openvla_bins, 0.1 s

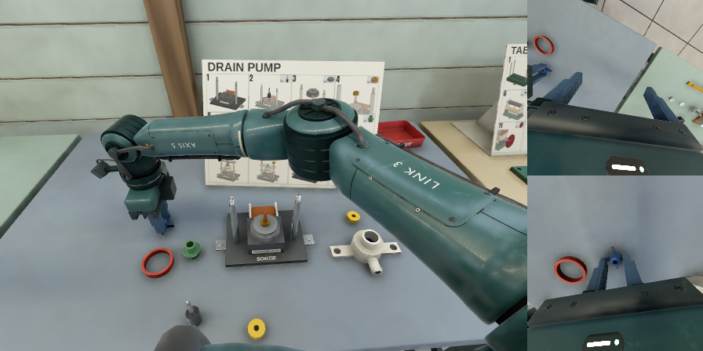R -217 97 552, 0 75 66, -7 -66 74, 28. L -436 66 300, 0 75 67, -96 18 -20, 110. Base. Head -16 42. Camera 1263, 0 -75 -67

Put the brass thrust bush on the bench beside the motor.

132 120 120 128 128 128 64 128 128 128 128 128 128 255 128 128 128 128 128
